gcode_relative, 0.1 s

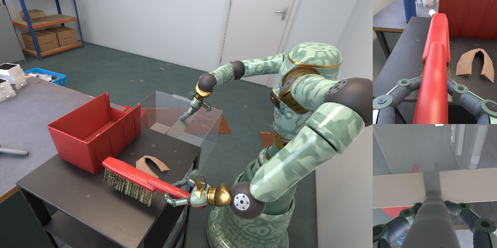R 404 131 227, 35 0 -94, 0 100 0, 15, tips 0 -14 94, 0 12 95. L 263 554 307, 92 1 -40, 1 -100 0, 15, tips 0 12 94, 0 -13 95. Camera 126 835 720, 31 -75 -58, -90 -42 8

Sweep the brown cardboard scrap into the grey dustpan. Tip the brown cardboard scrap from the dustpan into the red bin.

T1 G91 G1 X-0.3 Y0.0 Z9.1 A0.0 B0.0 C0.0 S0.3
T2 G91 G1 X0.0 Y0.0 Z0.0 A0.0 B0.0 C0.0 S0.3
